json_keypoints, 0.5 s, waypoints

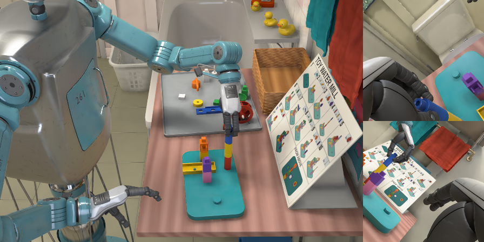R 310 -206 99, 60 30 -74, 66 34 67, 96, tips 15 -12 123, 21 106 124, 4 106 125. L 511 71 169, 1 -3 -100, -31 95 -3, 13, tips 16 -34 124, 22 -62 125, 4 -62 125. Base. Camera 578 -925 930, -16 79 -59, 98 18 -4
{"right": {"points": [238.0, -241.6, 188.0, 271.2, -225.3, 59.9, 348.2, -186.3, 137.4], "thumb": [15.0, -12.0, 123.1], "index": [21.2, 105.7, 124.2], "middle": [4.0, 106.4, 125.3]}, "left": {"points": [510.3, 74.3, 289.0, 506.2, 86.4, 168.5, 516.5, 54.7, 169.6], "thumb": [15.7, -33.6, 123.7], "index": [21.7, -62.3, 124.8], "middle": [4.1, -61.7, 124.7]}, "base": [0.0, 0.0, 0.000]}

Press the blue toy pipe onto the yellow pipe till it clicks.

{"right": {"points": [238.3, -241.6, 188.0, 271.4, -225.3, 59.9, 348.5, -186.3, 137.3], "index": [21.2, 105.6, 124.3], "middle": [4.0, 106.3, 125.3]}, "left": {"points": [510.8, 74.2, 292.6, 505.5, 90.1, 172.1, 517.9, 52.1, 173.2], "thumb": [15.6, -29.5, 123.9], "index": [22.0, -65.1, 125.0], "middle": [3.9, -64.5, 124.7]}, "base": [0.1, 0.0, 0.000]}
